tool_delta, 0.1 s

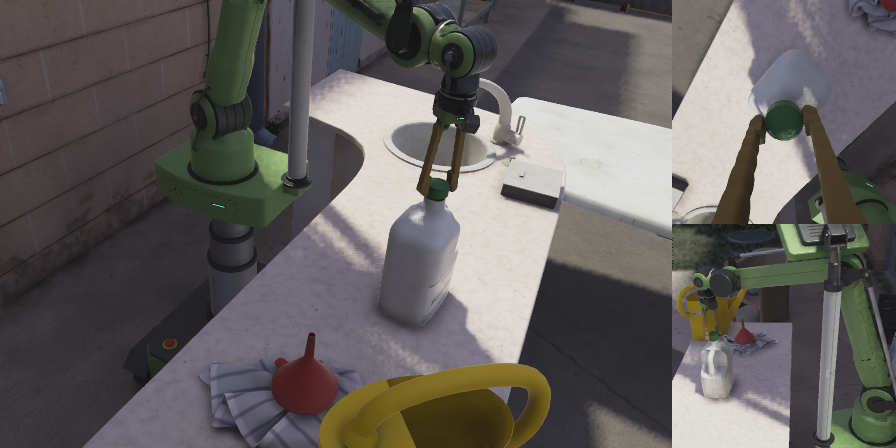R 241 529 934, 0 100 0, -92 0 -39, 46. Camera 823, 5 56 83, 100 -9 0

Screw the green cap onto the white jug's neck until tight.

R500499507500500500490
